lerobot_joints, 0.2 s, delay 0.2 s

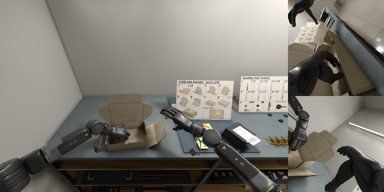R joints 19 43 -30 102 -70 18 104, 518 -138 170, 64 47 -61, 30 58 76, 96, tips 15 -19 119, 21 112 121, 4 113 121, -12 113 118, -28 110 98. L joints 46 41 -64 86 -99 43 117, 508 141 19, 35 -2 -94, -9 99 -5, 25, tips 15 -27 124, 24 -67 125, 6 -66 125, -10 -40 66, -22 -39 60. Torso joints 381. Base. Head 0 35. Camera 77 1 650, 82 0 -57, 0 -100 0
{"right_j1.pos": 18.7, "right_j2.pos": 42.9, "right_j3.pos": -29.6, "right_j4.pos": 102.4, "right_j5.pos": -70.3, "right_j6.pos": 17.8, "right_j7.pos": 104.0, "right_grip.pos": 100, "right_thumb_x.pos": 15.0, "right_thumb_y.pos": -18.6, "right_thumb_z.pos": 119.4, "right_index_x.pos": 20.7, "right_index_y.pos": 112.4, "right_index_z.pos": 120.6, "right_middle_x.pos": 3.9, "right_middle_y.pos": 112.9, "right_middle_z.pos": 121.5, "right_ring_x.pos": -12.3, "right_ring_y.pos": 113.3, "right_ring_z.pos": 118.3, "right_little_x.pos": -28.1, "right_little_y.pos": 110.5, "right_little_z.pos": 97.9, "left_j1.pos": 46.3, "left_j2.pos": 41.0, "left_j3.pos": -63.5, "left_j4.pos": 85.8, "left_j5.pos": -98.7, "left_j6.pos": 43.4, "left_j7.pos": 117.0, "left_grip.pos": 26, "left_thumb_x.pos": 14.9, "left_thumb_y.pos": -26.8, "left_thumb_z.pos": 124.4, "left_index_x.pos": 23.5, "left_index_y.pos": -66.5, "left_index_z.pos": 124.8, "left_middle_x.pos": 6.5, "left_middle_y.pos": -66.4, "left_middle_z.pos": 125.5, "left_ring_x.pos": -9.9, "left_ring_y.pos": -40.1, "left_ring_z.pos": 66.0, "left_little_x.pos": -21.5, "left_little_y.pos": -38.9, "left_little_z.pos": 59.8, "t1.pos": 380.5, "forward.pos": 0.0, "left.pos": 0.0, "turn_left.pos": 0.0, "pan.pos": 0.0, "tilt.pos": 34.9}

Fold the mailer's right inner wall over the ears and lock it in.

{"right_j1.pos": 17.2, "right_j2.pos": 35.5, "right_j3.pos": -18.9, "right_j4.pos": 92.9, "right_j5.pos": -61.7, "right_j6.pos": 35.3, "right_j7.pos": 88.7, "right_grip.pos": 100, "right_thumb_x.pos": 15.1, "right_thumb_y.pos": -18.8, "right_thumb_z.pos": 119.8, "right_index_x.pos": 20.7, "right_index_y.pos": 112.4, "right_index_z.pos": 120.6, "right_middle_x.pos": 3.9, "right_middle_y.pos": 113.4, "right_middle_z.pos": 122.2, "right_ring_x.pos": -12.3, "right_ring_y.pos": 113.3, "right_ring_z.pos": 118.3, "right_little_x.pos": -28.1, "right_little_y.pos": 110.5, "right_little_z.pos": 97.8, "left_j1.pos": 46.0, "left_j2.pos": 40.3, "left_j3.pos": -64.2, "left_j4.pos": 84.9, "left_j5.pos": -99.7, "left_j6.pos": 43.3, "left_j7.pos": 117.1, "left_grip.pos": 35, "left_thumb_x.pos": 14.8, "left_thumb_y.pos": -26.6, "left_thumb_z.pos": 124.4, "left_index_x.pos": 27.5, "left_index_y.pos": -84.6, "left_index_z.pos": 127.9, "left_middle_x.pos": 6.5, "left_middle_y.pos": -66.6, "left_middle_z.pos": 125.6, "left_ring_x.pos": -10.0, "left_ring_y.pos": -40.9, "left_ring_z.pos": 66.0, "left_little_x.pos": -20.7, "left_little_y.pos": -39.2, "left_little_z.pos": 59.4, "t1.pos": 380.4, "forward.pos": 0.0, "left.pos": -0.1, "turn_left.pos": 0.0, "pan.pos": 0.0, "tilt.pos": 34.9}
